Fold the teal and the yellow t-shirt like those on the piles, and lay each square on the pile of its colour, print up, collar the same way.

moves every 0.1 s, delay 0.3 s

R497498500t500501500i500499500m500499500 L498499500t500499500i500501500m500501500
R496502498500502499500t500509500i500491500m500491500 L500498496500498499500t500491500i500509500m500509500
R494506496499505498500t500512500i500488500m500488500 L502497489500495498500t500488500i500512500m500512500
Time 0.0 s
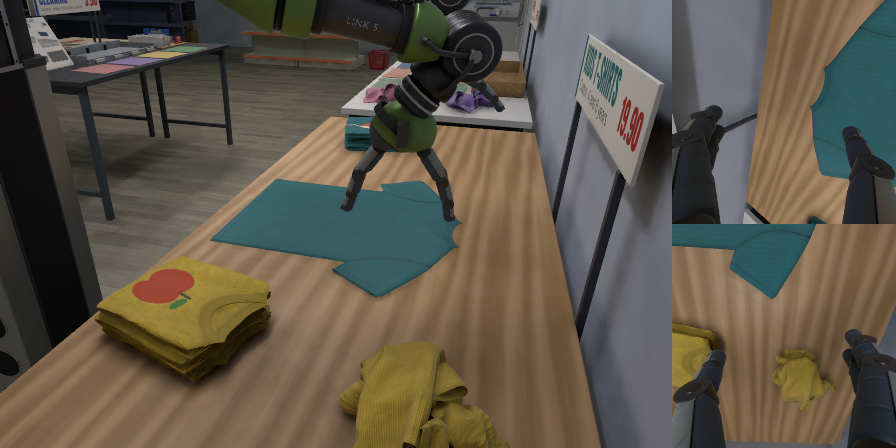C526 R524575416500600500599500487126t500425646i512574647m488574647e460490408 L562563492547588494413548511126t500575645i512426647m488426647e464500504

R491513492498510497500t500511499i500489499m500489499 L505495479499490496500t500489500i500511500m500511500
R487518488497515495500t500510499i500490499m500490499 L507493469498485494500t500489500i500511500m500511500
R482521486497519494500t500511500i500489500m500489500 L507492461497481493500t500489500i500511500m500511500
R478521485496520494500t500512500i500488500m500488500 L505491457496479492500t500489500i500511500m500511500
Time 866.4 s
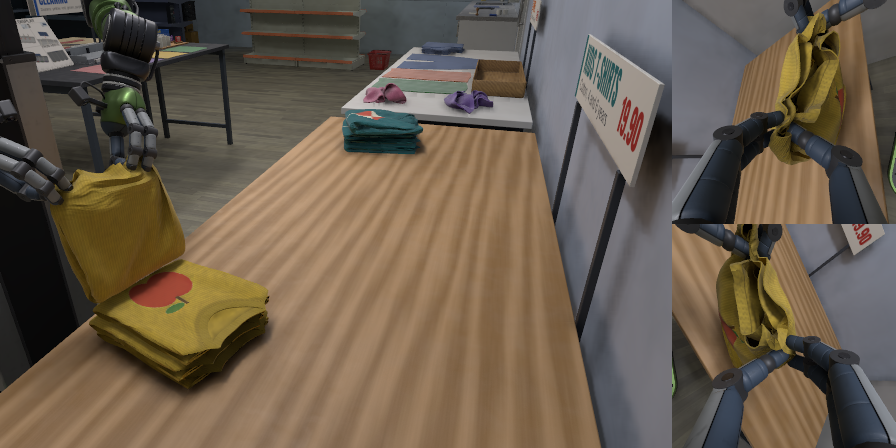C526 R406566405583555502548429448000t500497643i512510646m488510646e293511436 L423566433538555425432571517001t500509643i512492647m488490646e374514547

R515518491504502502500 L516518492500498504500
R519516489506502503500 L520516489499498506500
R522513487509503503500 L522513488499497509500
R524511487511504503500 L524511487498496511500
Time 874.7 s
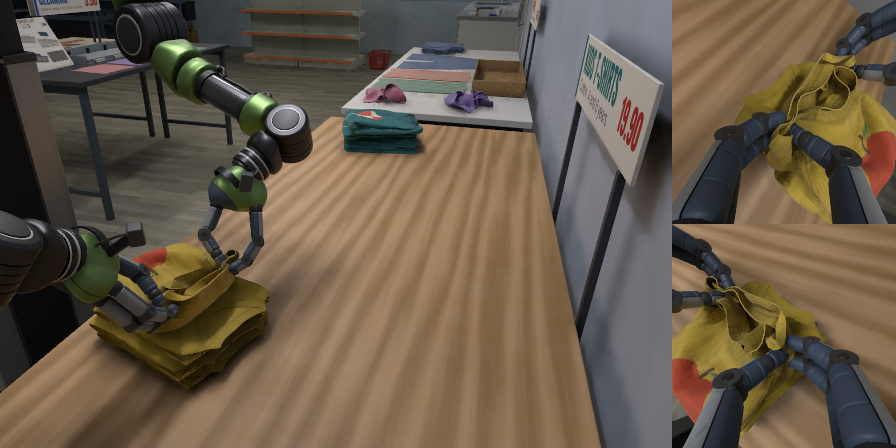C526 R444598384551578536531522407000t500497643i512509646m488509646e359523395 L461598413493578438404478483000t500508643i512494646m488490646e416523492

R508504494509501508500 L508504496502499512500
R508504494509501508500 L508504496503498512500
R507503494509502507500 L508503496503499511500
R505502495507501506500 L507502497502499509500
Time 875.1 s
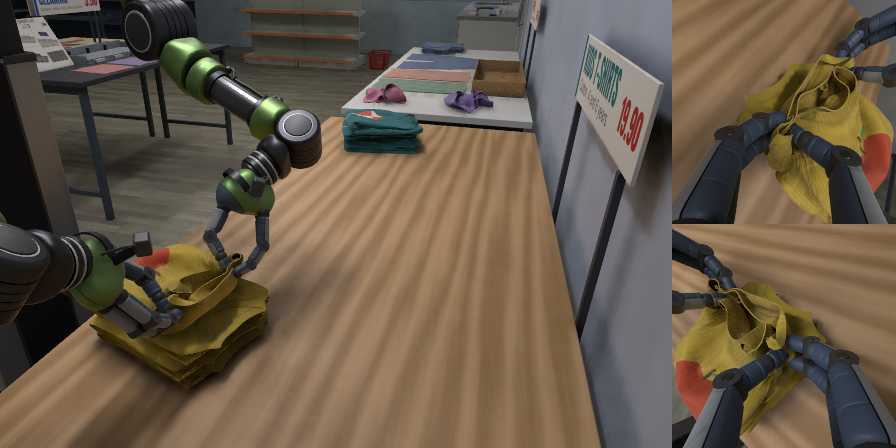C526 R446600383546579541527531409000t500497643i512509646m488509646e366519389 L463600411485579440407468481000t500508643i512494646m488490646e424520488

R504501497506501505500 L505501498501499507500
R502500498
L501499500501500502500
hold
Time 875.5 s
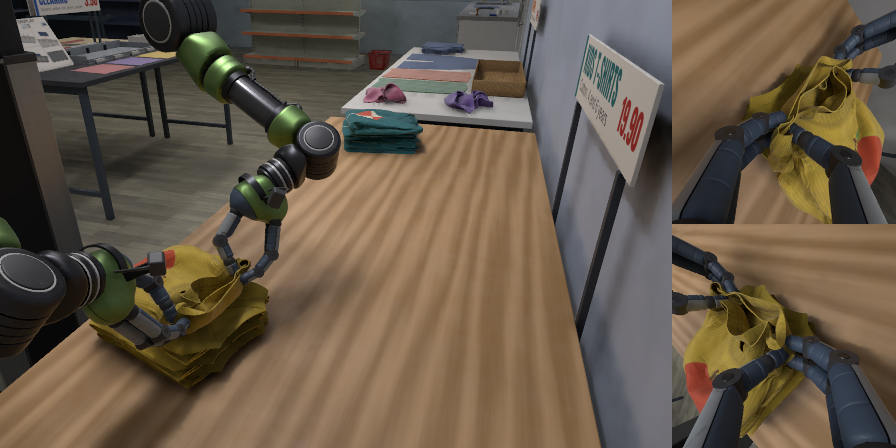C526 R449601381541578548523542412000t500497643i512509646m488509646e376513381 L466601410477578442412458479000t500508643i512494646m488490646e434515482

L499499501
hold
hold
hold
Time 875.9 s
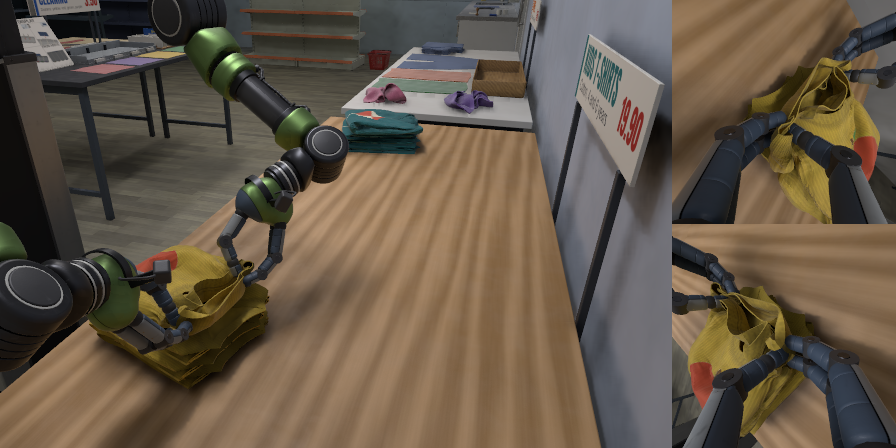C526 R449601381539577550522545413000t500497643i512509646m488509646e379511379 L467601410475578442413456479000t500508643i512494646m488490646e436514481

hold
R498498502 L498498501
R498497502
L498498502
hold
R499499501
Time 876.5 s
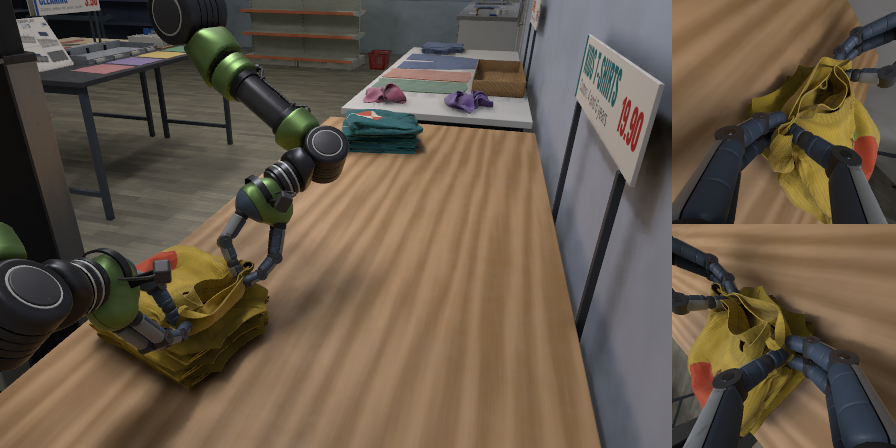C526 R449601381539577550522545413000t500497643i512509646m488509646e378511380 L467601410475578442413456479000t500508643i512494646m488490646e436514482

hold
hold
R499499500498500501500t500523484i500479489m500478488 L500499501501499499500t500476485i500521487m500520489
R499499500496500502500t500507494i500493495m500492495 L500499501503499498500t500491495i500506495m500507496
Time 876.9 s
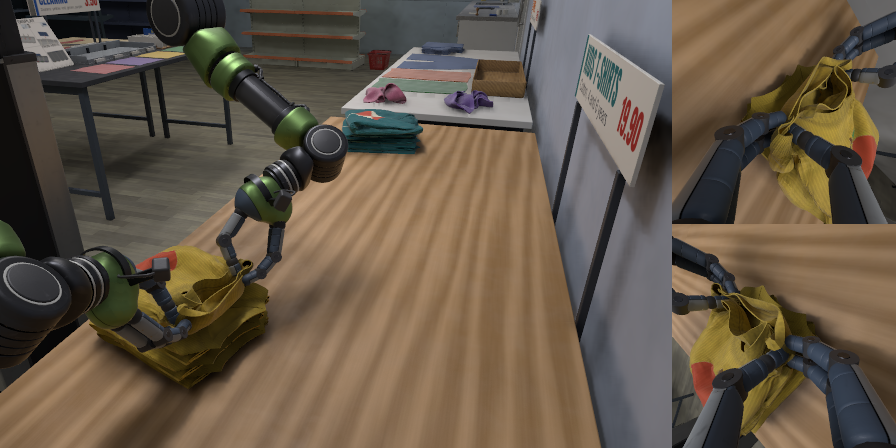C526 R449601381539577550522545413000t500497643i512509646m488509646e378512380 L466601410475578442413456479000t500508643i512494646m488490646e436514482

R499500499495501504500t500486501i500509500m500509500 L501500501505499497500t500510501i500489499m500492500
R500500498494501504500t500479503i500515501m500515501 L502500501506499497500t500517503i500483501m500486501
R500500497494502505500t500477503i500516502m500516501 L503501502507499497500t500519503i500482501m500485501
R500501496494502505500t500487502i500509501m500509501 L503502502507498497500t500511502i500489501m500491501
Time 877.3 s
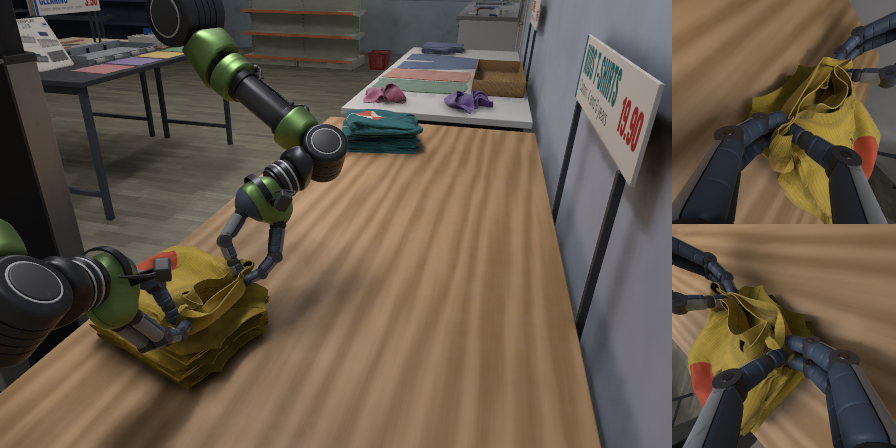C526 R449601381538579548522543412000t500496642i512509645m488510645e376513382 L467601410476579444413457477000t500508642i512492646m488489645e434515482

R500501496494502505500t500496500m500503500 L504502502508498497500t500503500i500496500m500497500
R500502496494502505500t500501500 L504502502508497497500
R500503495493503505500 L504502503508497497500t500499500i500501500m500499501
R500504495493504506500 L505503503508496496500m500498501
